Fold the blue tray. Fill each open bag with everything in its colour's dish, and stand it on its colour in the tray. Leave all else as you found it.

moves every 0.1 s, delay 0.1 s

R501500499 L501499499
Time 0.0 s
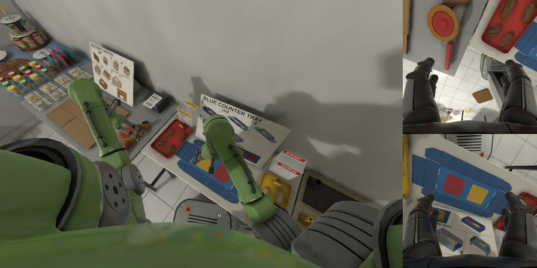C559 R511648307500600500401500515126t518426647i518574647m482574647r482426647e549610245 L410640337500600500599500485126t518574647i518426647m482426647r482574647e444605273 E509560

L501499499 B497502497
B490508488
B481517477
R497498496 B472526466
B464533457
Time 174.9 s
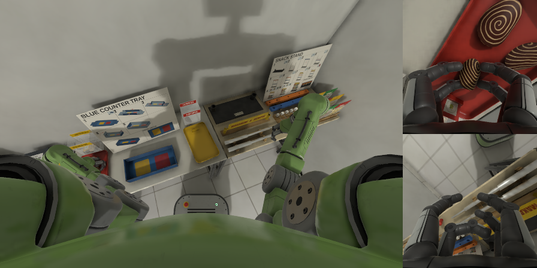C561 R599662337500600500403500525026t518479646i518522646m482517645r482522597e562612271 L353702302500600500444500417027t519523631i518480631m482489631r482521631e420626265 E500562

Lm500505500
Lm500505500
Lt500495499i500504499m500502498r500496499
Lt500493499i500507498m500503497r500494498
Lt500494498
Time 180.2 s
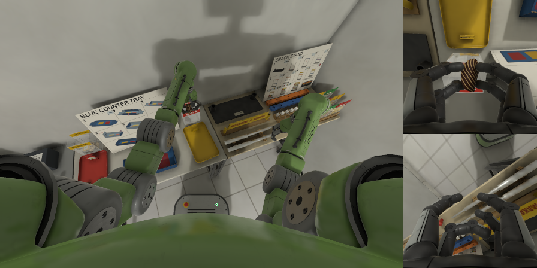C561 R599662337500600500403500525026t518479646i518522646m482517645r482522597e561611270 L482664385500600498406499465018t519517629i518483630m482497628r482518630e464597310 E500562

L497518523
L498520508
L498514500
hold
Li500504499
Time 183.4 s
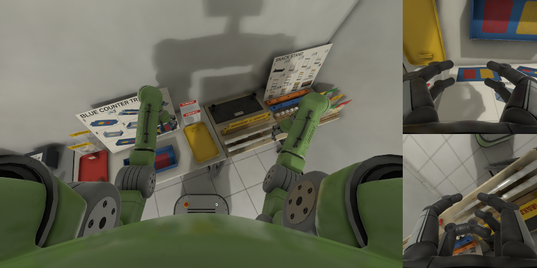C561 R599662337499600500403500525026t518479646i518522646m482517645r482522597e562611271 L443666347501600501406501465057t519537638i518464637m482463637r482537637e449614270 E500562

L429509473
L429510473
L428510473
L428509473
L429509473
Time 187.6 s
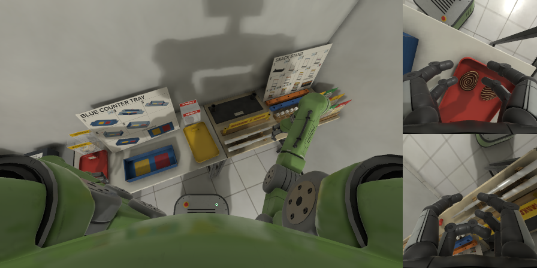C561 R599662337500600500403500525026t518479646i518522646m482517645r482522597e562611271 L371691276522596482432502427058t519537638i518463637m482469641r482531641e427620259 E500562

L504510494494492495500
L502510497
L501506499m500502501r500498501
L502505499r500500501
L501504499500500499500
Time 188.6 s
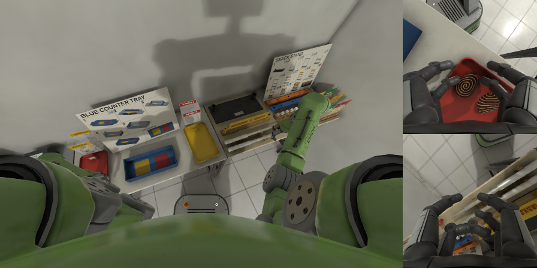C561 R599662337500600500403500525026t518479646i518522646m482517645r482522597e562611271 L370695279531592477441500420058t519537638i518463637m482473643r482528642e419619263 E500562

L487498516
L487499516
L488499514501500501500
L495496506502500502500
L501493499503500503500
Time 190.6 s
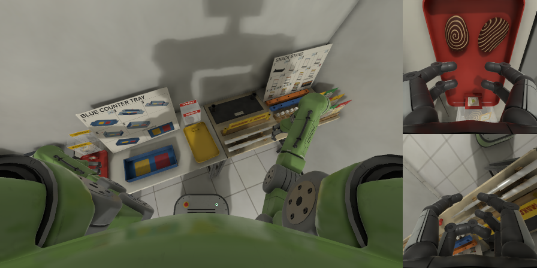C561 R599662337500600500403500525026t518479646i518522646m482517645r482522597e562611271 L354693297500600500403500474043t519531632i518473630m482471630r482528630e423624263 E500562

Li500497501m500498501r500503501
hold
Lm500498501
L503499495498497499500t500494500i500507500m500506500r500493500
L509499487495492497500t500488501i500512500m500512500r500488500
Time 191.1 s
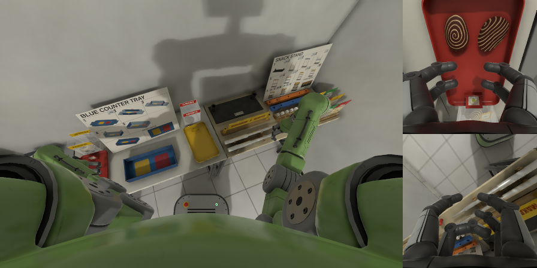C561 R599662337500600500403500525026t518479646i518522646m482517645r482522597e562611271 L354693297500600500404500473043t519530630i518470631m482470631r482530631e422624263 E500562

L517498478491486495500t500488501i500512500m500512500r500488500
L523497470488481493500t500491500i500505500m500505500r500494500
L526497465486478492500i500505500m500505500r500495500
L527497464485477491500t500503498i500508497m500507497r500492497
L524497467486479491500t500504500i500502500m500502500r500498500
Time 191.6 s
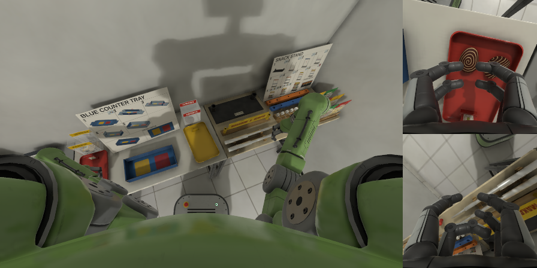C561 R599662337500600500403500525026t518479646i518522646m482517645r482522597e562611271 L363692285512598485414502448018t519516631i518482631m482482631r482518631e425623261 E500562

L518498474489483493500t500499500i500501500m500501500
L512499483492489495500t500493497i500508496m500508496r500492496
L505499492t500498500i500499500m500500501r500501500
Lt500499501i500498501
hold
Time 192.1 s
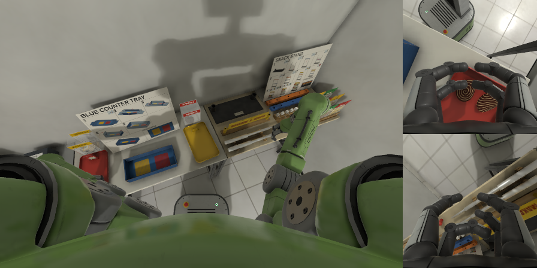C561 R599662337500600500403500525026t518479646i518522646m482517645r482522597e562611271 L372691273527593474431500428008t519514629i518490628m482489628r482510628e425620260 E500562

Lm500498501r500502501
Lt500489506i500507502m500507502r500493502
Lt500490507
Lt500490505i500507502m500507502r500493502
Lt500496503i500508502m500508502r500492502
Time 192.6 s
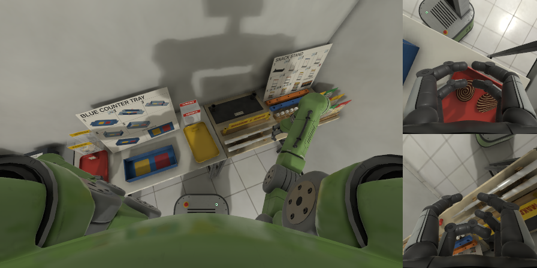C561 R599662337500600500403500525026t518479646i518522646m482517645r482522597e562611271 L372691273527593474430500428002t519508636i518490632m482490632r482510632e425619260 E500562

Li500508501m500508501r500492501
Lt500499501i500508501m500507501r500492501
Lt500499501i500505502m500504502r500495502
Li500503502m500503502r500497502
Li500501503m500502503r500498503
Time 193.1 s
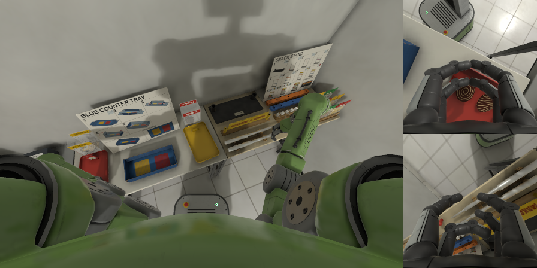C561 R599662337500600500403500525026t518479646i518522646m482517645r482522597e562611271 L372691273527593474430500428000t519507641i518495638m482493639r482506638e425619260 E500562

Li500499503m500501503r500500503
Lt500498499i500499503m500499503r500500503
Lt500500501i500498503m500498503r500502503
Lt500502503i500498503m500497503r500503503
L501502499t500504504i500497503m500497503r500504503
L501507498i500497504r500503503
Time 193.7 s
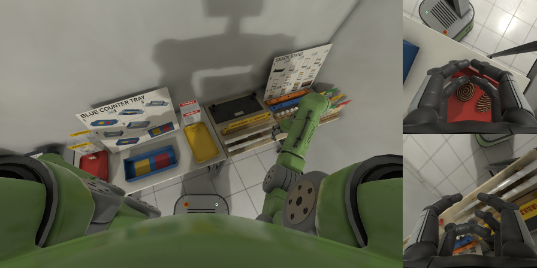C561 R599662337500600500403500525026t518479646i518522646m482517645r482522597e562611271 L372692273527593474430500428002t519509645i518491644m482490645r482510645e425620260 E500562

L501510498i500497503
L501509498
L501507499
hold
L501502500
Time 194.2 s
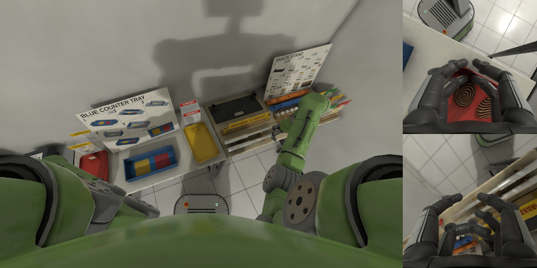C561 R599662337500600500403500525026t518479646i518522646m482517645r482522597e562611271 L372695273527593474430500428007t519511646i518489647m482489646r482511646e424621260 E500562

Lm500500501
hold
hold
L500501499
L499500500
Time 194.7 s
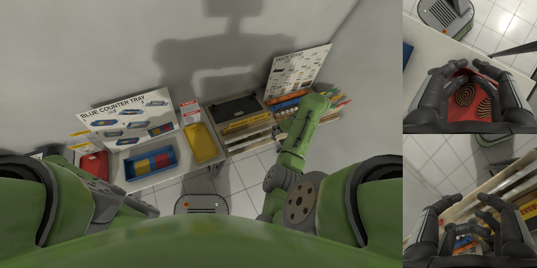C561 R599662337500600500403500525026t518479646i518522646m482517645r482522597e562611271 L372695273527593474430500428007t519511647i518489647m482490647r482511647e424621260 E500562

L495499506m500498500
L491499513m500497500
L489500516m500498500
L488500517m500500501
L489500517m500501500
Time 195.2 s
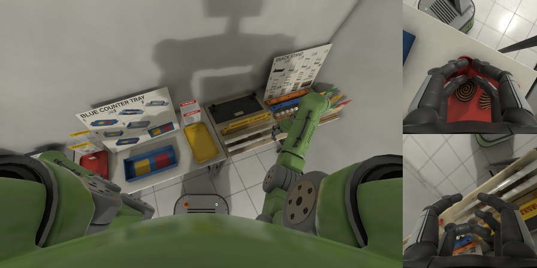C561 R599662337500600500403500525026t518479646i518522646m482517645r482522597e562611271 L368695279527593473430500428007t519511647i518489647m482488647r482511647e420620263 E500562

L489500516m500501500
L489500516
L490499514501500501500
L495497507502500502500m500501500
L501495499503500503500
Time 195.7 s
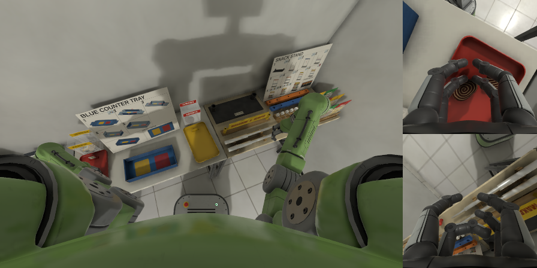C561 R599662337500600500403500525026t518479646i518522646m482517645r482522597e562611271 L363695287526593474430500428007t519511647i518489647m482489647r482511647e412617269 E500562

L503495496503500502500
hold
hold
hold
L500494499502506501500t499513500i500484500m500483500r500516500
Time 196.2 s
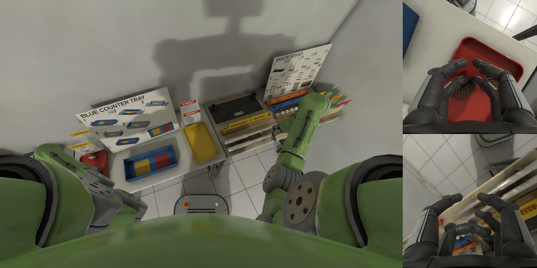C561 R599662337500600500403500525026t518479646i518522646m482517645r482522597e562611271 L363694287524594477430500428007t519511647i518489647m482490646r482511647e414618267 E500562

L500489500504512502500t499524494i500476489m500475489r500524489
L499491504508519503500t500519488i500482484m500481484r500518484
L497496507510526504500t500509485i500491486m500490486r500509486
L494500510512532504500t500500494i500493501m500492501r500507501
L493502513513534505500t500501502i500500502m500500502r500500502
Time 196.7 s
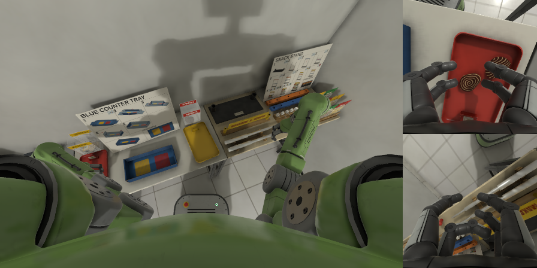C561 R599662337500600500403500525026t518479646i518522646m482517645r482522597e562611271 L361691289513598482411504455046t518532633i518470632m482470632r482531632e420620265 E500562

L493503512513532505500t500504503i500501497m500501497r500499497
L494503510511529504500t500501497m500503495
Re500499500 L495502507509522503500t500498496i500498500m500498500r500502500e506511495
L497500505506515503500t500495495i500504498m500504498r500496498
L499500502503508502500t500499498i500500499m500500499r500500499
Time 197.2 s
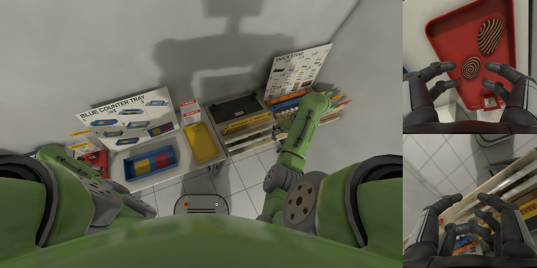C561 R599661337500600500403500525026t518479646i518522646m482517645r482522597e562610271 L357692295501600498400501505048t518532633i518468632m482468633r482532633e425625262 E500562

hold
Lt500501500
Lt500500499
hold
hold
hold
L501499499
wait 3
L500503499500507500500t500497499i500502499m500502499r500498499
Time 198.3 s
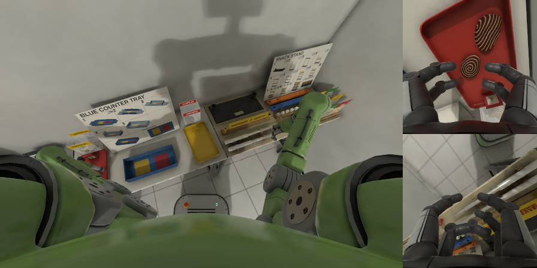C561 R599661337500600500403500525026t518479646i518522646m482517645r482522597e562610271 L357692296500600500400500509046t518531631i518469631m482469631r482531631e426626261 E500562

L499506499500514500500t500495499i500506498m500506498r500494498
L499508499500517500500t500498500i500502500m500502500r500498500
L500508499501516500500i500500501r500500501
L500508499501512500500m500498501
L500508499500507500500
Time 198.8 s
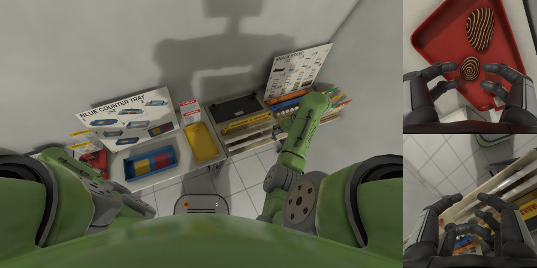C561 R599661337500600500403500525026t518479646i518522646m482517645r482522597e562610271 L357695296500600500405500531040t518528630i518472630m482472630r482528630e426627261 E500562

L500509499500504500500
L500509499
L500506499
L501504499
hold
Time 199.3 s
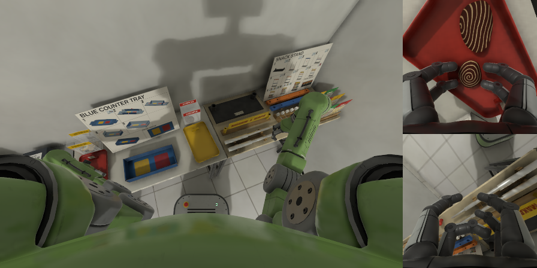C561 R599661337500600500403500525026t518479646i518522646m482517645r482522597e562610271 L357700295500600500407500538041t518529630i518471631m482471631r482529631e425628261 E500562

hold
hold
hold
hold
hold
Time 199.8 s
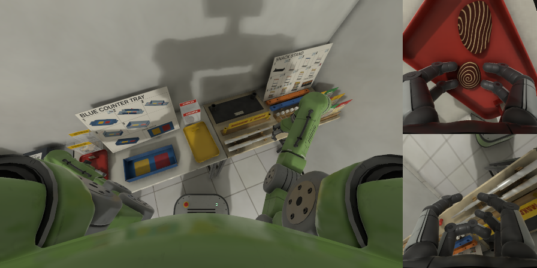C561 R599661337500600500403500525026t518479646i518522646m482517645r482522597e562610271 L357700295500600500407500538041t518529630i518471631m482471630r482529631e425629261 E500562

hold
Lt500494500i500505500m500505500r500495500
L501500499
Li500505500m500505500r500495500
Li500505500m500500501r500499500
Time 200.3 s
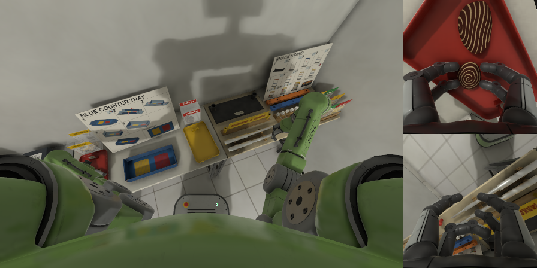C561 R599661337500600500403500525026t518479646i518522646m482517645r482522597e562610271 L357700295500600500407500538031t518523630i518476631m482474631r482526631e425629261 E500562

Lt500499500i500505500m500499500r500500499
Lt500499500i500505500
Lt500498500i500505500
L500500500t500497500i500505500
Lt500497500i500505500
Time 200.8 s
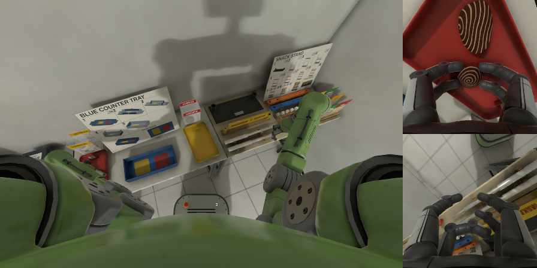C561 R599661337500600500403500525026t518479646i518522646m482517645r482522597e562610271 L357700295500600500407500538023t518521630i518482631m482473631r482526630e426629261 E500562

Lt500497500i500505500
Li500505500
Lt500498500i500505500
Lt500498500i500505500
Lt500498500i500505500
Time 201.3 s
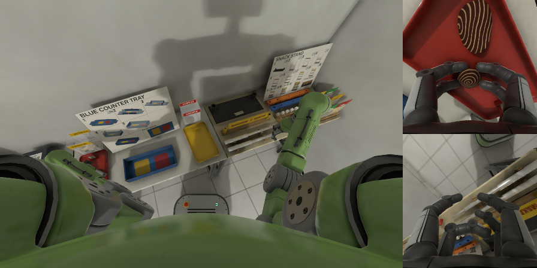C561 R599661337500600500403500525026t518479646i518522646m482517645r482522597e562610271 L357700296500600500407500538011t518517630i518490631m482473631r482525630e425629261 E500562

Lt500498500i500505500
Lt500498500i500504500
Lt500498500i500503500
Lt500497500
hold
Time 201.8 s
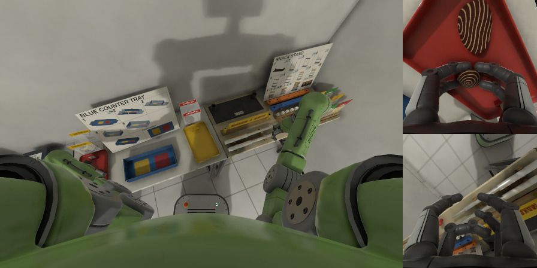C561 R599661337500600500403500525026t518479646i518522646m482517645r482522597e562610271 L357700296500600500407500538002t518514631i518496631m482473631r482525630e425629261 E500562

Lt500498500
Lt500498500
Lt500498500
Lt500498500
Lt500497500
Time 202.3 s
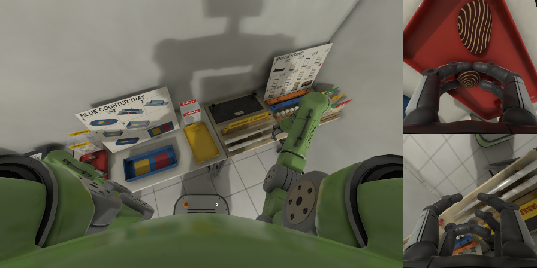C561 R599661337500600500403500525026t518479646i518522646m482517645r482522597e562610271 L357700296500600500407500538000t518511631i518496631m482473631r482525630e425629261 E500562

hold
hold
Lt500498500
Lt500497499
hold
hold
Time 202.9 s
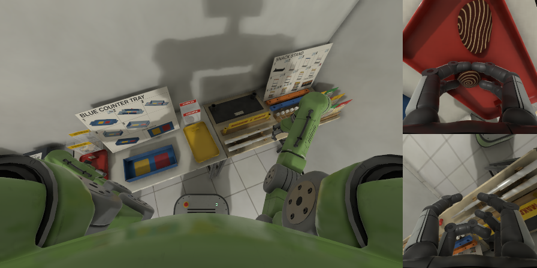C561 R599661337500600500403500525026t518479646i518522646m482517645r482522597e562610271 L357700296500600500407500538000t518509631i518495631m482473631r482525630e425629261 E500562

hold
hold
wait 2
Lt500502499
Lt500500498i500504497m500504499r500497499
Lt500498498i500506496m500506498r500495499
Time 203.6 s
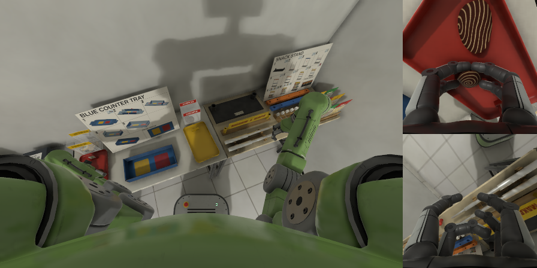C561 R599661337500600500403500525026t518479646i518522646m482517645r482522597e562610271 L357700296500600500407500538000t518509630i518495631m482474630r482525630e425629261 E500562

hold
hold
Lr500495498
hold
hold
L500498499
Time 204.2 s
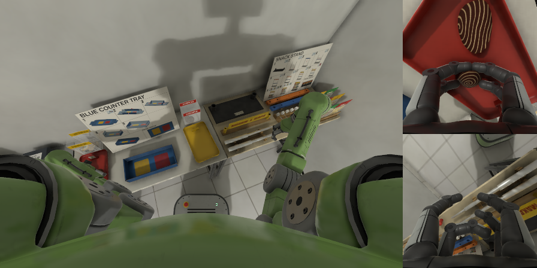C561 R599661337500600500403500525026t518479646i518522646m482517645r482522597e562610271 L357700296500600500407500538000t518509630i518497630m482474630r482525630e425629261 E500562

L500497499
L500494499
L500491499
L500487499
L501483499
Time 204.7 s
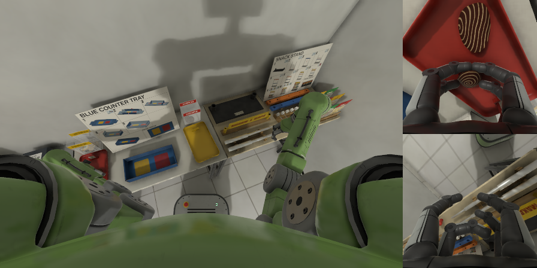C561 R599661337500600500403500525026t518479646i518522646m482517645r482522597e562610271 L357698295500600500407500538000t518509630i518497630m482474630r482525630e426628261 E500562

L500484499
L501491499
hold
hold
hold
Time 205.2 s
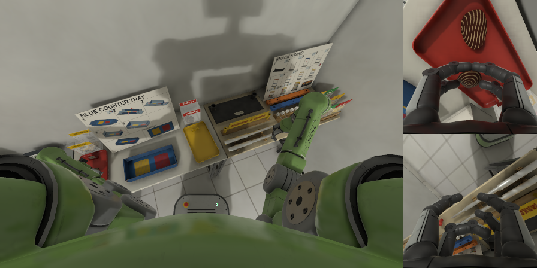C561 R599661337500600500403500525026t518479646i518522646m482517645r482522597e562610271 L357693295500600500407500538000t518509630i518497630m482474630r482525630e426627261 E500562

L504486501
L509471503500499500500
L516457510500495500500
L522452517500489499500
L524465527500479499500
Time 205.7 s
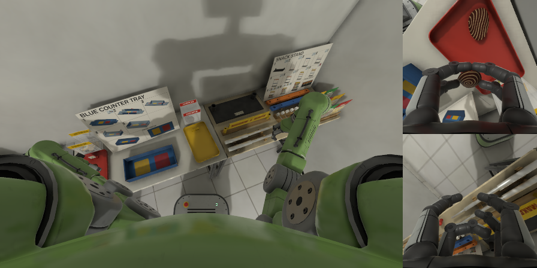C561 R599661337500600500403500525026t518479646i518522646m482517645r482522597e562610271 L363677300500600500405499530000t518509630i518497630m482474630r482525630e429623261 E500562

L524484534500470499500
L527495540500465499500
L531497541500466499500
L544496540500472499500
L557494537501480499500
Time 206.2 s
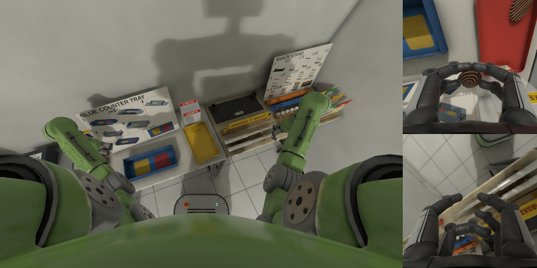C561 R599661337500600500403500525026t518479646i518522646m482517645r482522597e562610271 L377672318500600500402500479000t518509630i518497630m482474630r482525630e432618265 E500562

L566492531501489499500
L570491526
L571491523
Re500499501 L571492523e516497499
L570492523
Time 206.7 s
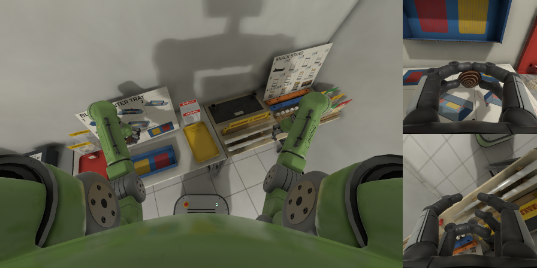C561 R599661337500600500403500525026t518479646i518522646m482517645r482522597e561610271 L415668336499600500406499465000t518509630i518497630m482474630r482525630e444614265 E500562

L570492524
L571492524
L571492523
L571491523
L570491524
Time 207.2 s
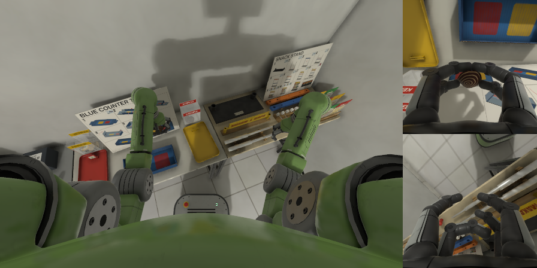C561 R599661337500600500403500525026t518479646i518522646m482517645r482522597e561610271 L449664347499600500406499465000t518509630i518497630m482474630r482525630e449611270 E500562

L568491527
L563492532
L549493543
L532495553501500499500
L515496559
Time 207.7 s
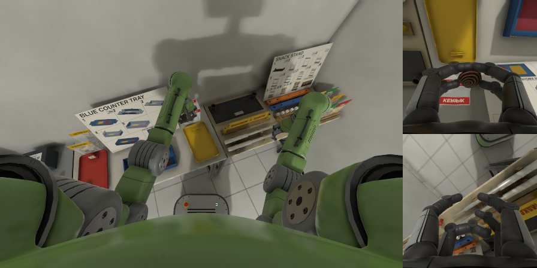C561 R599661337500600500403500525026t518479646i518522646m482517645r482522597e561610271 L480661366499600499406499465000t518509630i518497630m482474630r482525630e460604289 E500562

L504498558
L498502546
L497506530
L497504514
hold
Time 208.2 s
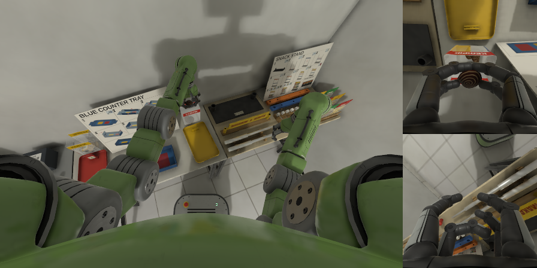C561 R599661336500600500403500525026t518479646i518522646m482517645r482522597e561610270 L482663389500600499406499465000t518509630i518497630m482474630r482524630e465593313 E500562

hold
L498500499
L498501499
L498505499t500499499i500503499m500503499r500498500
L498510498
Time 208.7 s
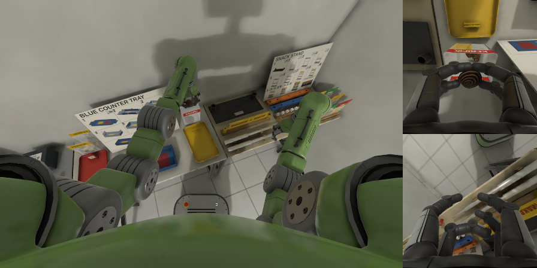C561 R599661337500600500403500525026t518479646i518522646m482517645r482522597e561610270 L482663390500600500406500465000t518509630i518497630m482475630r482524630e465594314 E500562

L499513498
L499513498
L499510498r500497499
L499507499
hold
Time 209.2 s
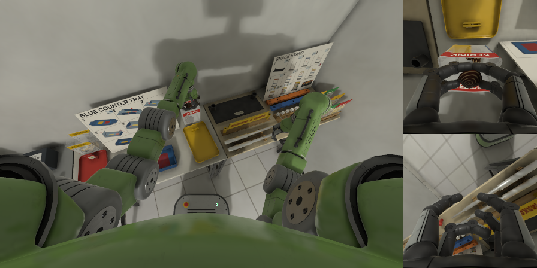C561 R599661337500600500403500525026t518479646i518522646m482517645r482522597e561610270 L482669389500600500406500465000t518510630i518497630m482475630r482524630e465596314 E500562

hold
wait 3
L499499498
hold
L498499498
hold
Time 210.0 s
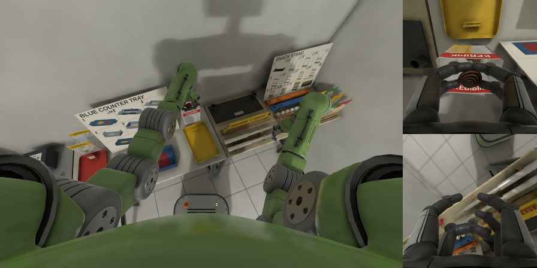C561 R599661337500600500403500525026t518479646i518522646m482517645r482522597e561610270 L482670389500600500406500465000t518510630i518497630m482475630r482524630e465597314 E500562

hold
hold
Lt500501500i500499500m500502500r500499500
Lt500511504i500487504m500497503r500504503
Lt500521506i500472507m500491506r500510506
Lt500523505i500469506m500489506r500512506
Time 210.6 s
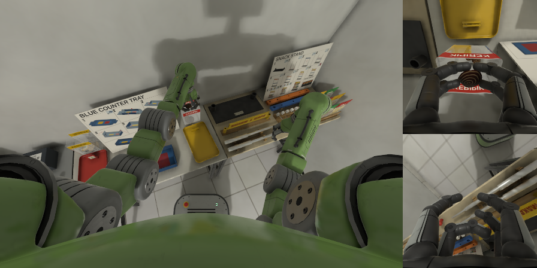C561 R599661337500600500403500525026t518479646i518522646m482517645r482522597e561610270 L481670389500600500406500465009t518516633i518491632m482473632r482526632e465597314 E500562

Lt500516502r500509504
hold
hold
hold
L499498499m500499500
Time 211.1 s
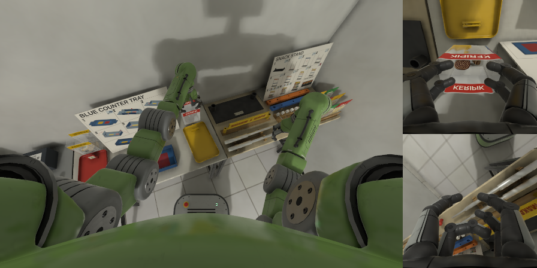C561 R599661337500600500403500525026t518479646i518522646m482517645r482522597e561610270 L481670389500600500406500465056t518536636i518464637m482464637r482537637e465597314 E500562

L499497499
L500496499t500501501
L500495498
L499493498
L499491498
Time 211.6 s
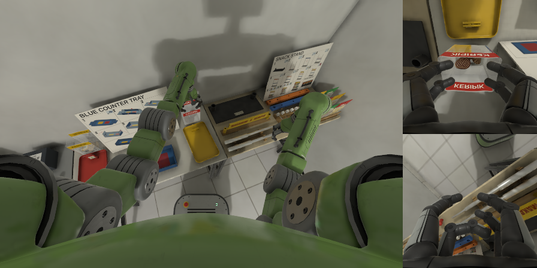C561 R599661337500600500403500525026t518479646i518522646m482517645r482522597e561610270 L482668389500600500406500465057t518537637i518463637m482463637r482537637e465596314 E500562

L499488499
L499486499
L499487499
hold
L499498498
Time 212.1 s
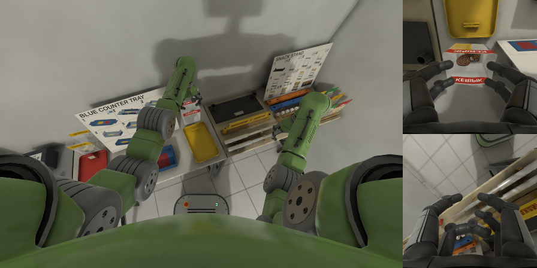C561 R599661337500600500403500525026t518479646i518522646m482517645r482522597e561610270 L482663389500600501406500465057t518537637i518463637m482463637r482537637e465594313 E500562

hold
hold
L500494489t500504506i500494507m500495507r500505507e499506492
L501490476t500507510i500493510m500493510r500507510e498513479
Re501503502 L501492458t500506508i500494508
L499497443
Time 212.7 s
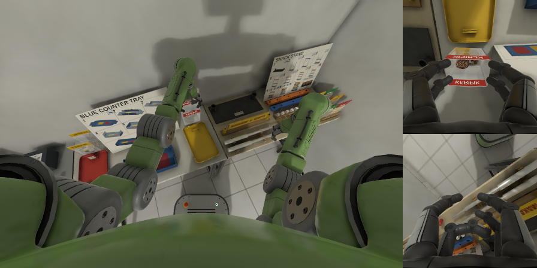C561 R599662336499600500403500525026t518479646i518522646m482517645r482522597e561610270 L482661382500600501406500465070t518542645i518456645m482457645r482543645e464598308 E500562

L486501438m500500501r500500501
L469503442
L450506454
L437508466
L432509473
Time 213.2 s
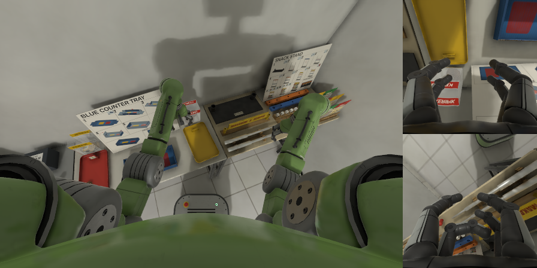C561 R599662337499600500403499525026t518479646i518522646m482517645r482522597e561612271 L464663354501600502406501465072t518544647i518456647m482456647r482544647e454610277 E500562

L430509475
L430509475
L431509474
L431509473
L430508473e488510492
